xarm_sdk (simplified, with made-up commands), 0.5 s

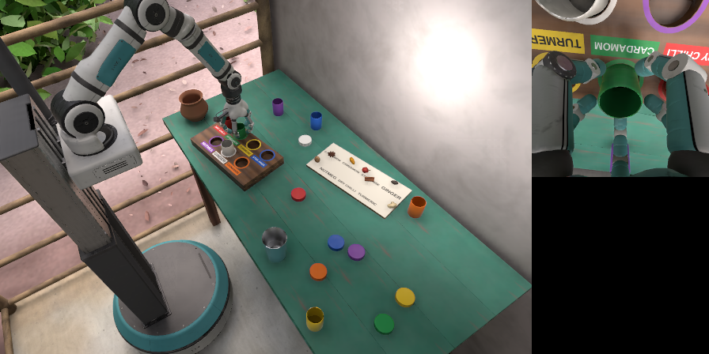R 570 106 76, 0 0 -100, 59 81 0, 63, tips 0 -39 147, 37 -12 147, 23 32 146, -23 32 146, -38 -12 147. Base. Camera 188 -1015 1123, 25 60 -76, 87 -48 -9
arm.set_servo_cartesian([570.4, 105.8, 75.7, -179.9, 0.1, 144.1])
arm.set_gripper_position(336)
arm.move_thumb(0.0, -39.2, 146.7)
arm.move_index(37.3, -12.0, 146.9)
arm.move_middle(23.0, 31.6, 146.4)
arm.move_ring(-23.2, 32.0, 146.3)
arm.move_little(-37.5, -11.9, 146.8)
base.move(0.0, 0.0, 0.0)

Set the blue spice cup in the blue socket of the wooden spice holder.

arm.set_servo_cartesian([573.2, 109.8, 104.4, -179.9, 0.1, 144.1])
arm.set_gripper_position(340)
arm.move_thumb(0.0, -40.5, 146.7)
arm.move_index(38.2, -12.2, 147.0)
arm.move_middle(23.3, 31.6, 146.3)
arm.move_ring(-24.3, 33.1, 146.2)
arm.move_little(-38.0, -11.8, 146.8)
